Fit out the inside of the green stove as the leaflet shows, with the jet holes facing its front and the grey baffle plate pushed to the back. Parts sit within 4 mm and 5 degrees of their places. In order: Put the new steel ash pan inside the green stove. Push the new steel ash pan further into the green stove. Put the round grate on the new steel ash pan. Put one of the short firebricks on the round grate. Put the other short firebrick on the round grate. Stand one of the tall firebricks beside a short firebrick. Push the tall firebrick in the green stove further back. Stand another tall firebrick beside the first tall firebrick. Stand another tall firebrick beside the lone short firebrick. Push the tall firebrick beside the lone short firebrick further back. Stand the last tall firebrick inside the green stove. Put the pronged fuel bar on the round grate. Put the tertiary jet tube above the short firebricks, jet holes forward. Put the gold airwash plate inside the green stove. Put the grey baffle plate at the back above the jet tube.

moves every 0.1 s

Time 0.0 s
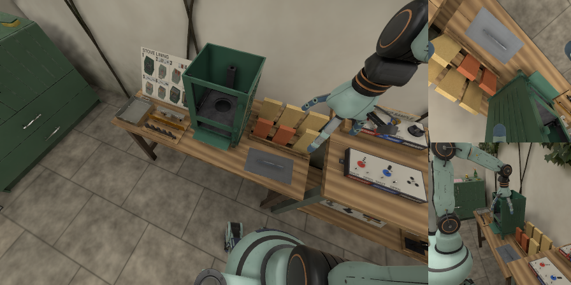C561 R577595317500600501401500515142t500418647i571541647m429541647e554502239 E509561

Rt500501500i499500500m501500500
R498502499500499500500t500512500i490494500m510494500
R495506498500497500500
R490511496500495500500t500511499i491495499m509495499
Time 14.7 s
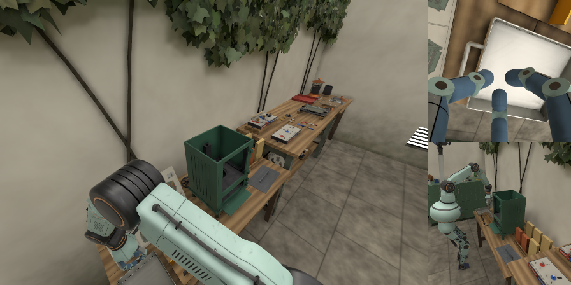C534 R419694323517599504559493419016t500484646i514508646m486508646e459564303 E455534

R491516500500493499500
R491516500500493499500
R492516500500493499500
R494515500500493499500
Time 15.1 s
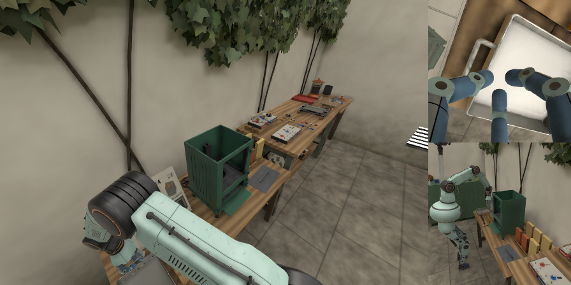C534 R415701323518598506567492426016t500484646i514508646m486508646e456572302 E455534

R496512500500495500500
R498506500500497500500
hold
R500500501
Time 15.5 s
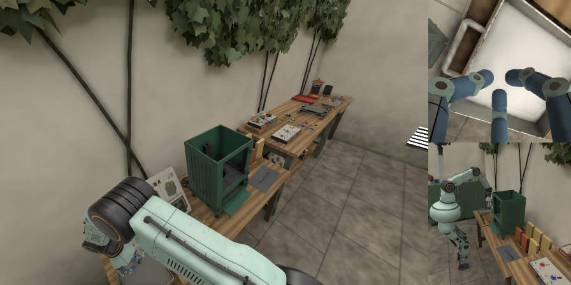C534 R414704323518598506571491430016t500484646i514508646m486508646e454575302 E455534

hold
hold
hold
R498501503501500501500
R495501506502500502500
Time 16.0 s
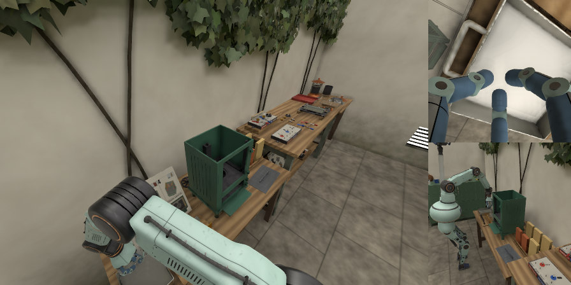C534 R414704324518598507571492430016t500484646i514508646m486508646e454575303 E455534

R493502510502501503500
R492503512503501504500
R493503511503500504500
R494502508503500503500
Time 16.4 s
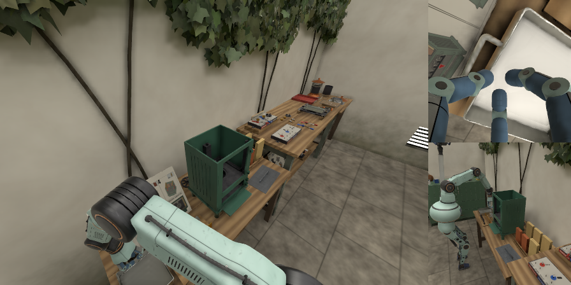C534 R411705329513599511570499429016t500484646i514508646m486508646e455576304 E455534

hold
R499500501
hold
hold
R500506500
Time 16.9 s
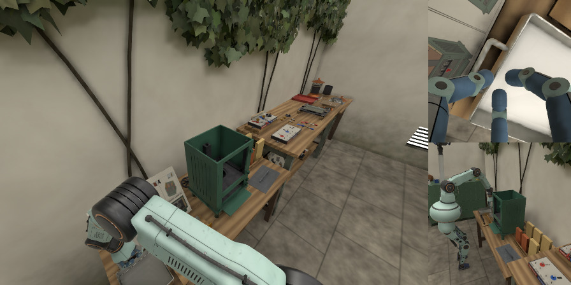C534 R410706330511599512570501429016t500484646i514508646m486508646e454577304 E455534

R500512500
R501517500
R501519500t500504500i496498500m504498500
R500518500
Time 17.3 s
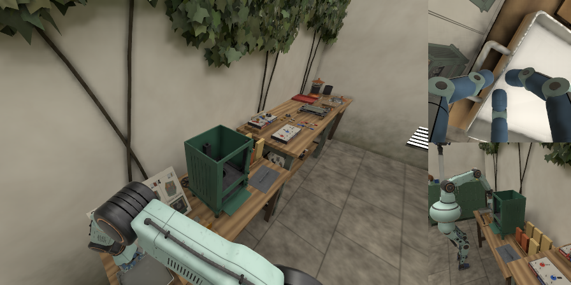C534 R410712330512599512570500429015t500484646i514508646m486507646e453582304 E455534

R499513500t500504500
R500507499t500504500i496498500m504498500
Rt500498501i496498500m504498500
Ri496498500m504498500
